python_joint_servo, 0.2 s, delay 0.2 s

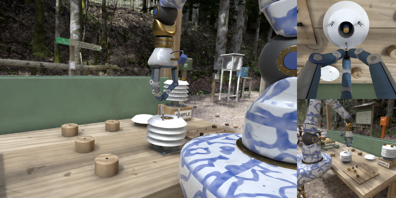R joints -21 11 -22 121 6 49 -64, 424 8 169, 0 0 -100, 50 87 0, 7, tips 0 -11 146, 10 6 147, -10 6 147. Torso joints 521. Camera -109 438 266, 80 -57 -16, -58 -82 4
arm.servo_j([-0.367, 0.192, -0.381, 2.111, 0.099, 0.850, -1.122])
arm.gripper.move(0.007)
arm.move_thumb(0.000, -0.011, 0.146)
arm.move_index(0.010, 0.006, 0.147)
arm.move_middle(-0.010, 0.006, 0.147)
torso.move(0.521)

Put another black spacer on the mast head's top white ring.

arm.servo_j([-0.416, 0.225, -0.444, 2.133, 0.138, 0.806, -1.162])
arm.gripper.move(0.000)
arm.move_thumb(0.000, 0.001, 0.139)
arm.move_index(-0.008, -0.003, 0.136)
arm.move_middle(0.008, -0.003, 0.136)
